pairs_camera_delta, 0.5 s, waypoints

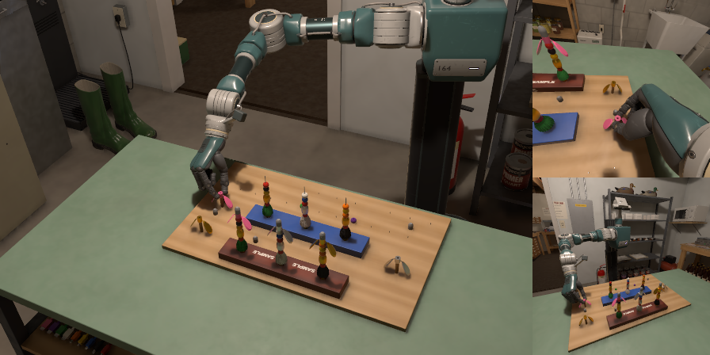R -118 37 1573, 33 91 26, -79 42 -44, 2, tips 15 33 125, 16 57 126, 7 43 75, -10 41 66, -21 39 60. Base. Camera 1054, -6 -78 -62

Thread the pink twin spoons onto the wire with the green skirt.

position x=+2 y=-22 z=-18 grip=-2 thumb thumb_x=+1 thumb_y=+14 thumb_z=-4 index index_x=+2 index_y=-13 index_z=-5 middle middle_x=+0 middle_y=+0 middle_z=-5 ring ring_x=+0 ring_y=+0 ring_z=-5 little little_x=+1 little_y=+0 little_z=-4 | base forward=+0 left=+0 turn_left=+0.0
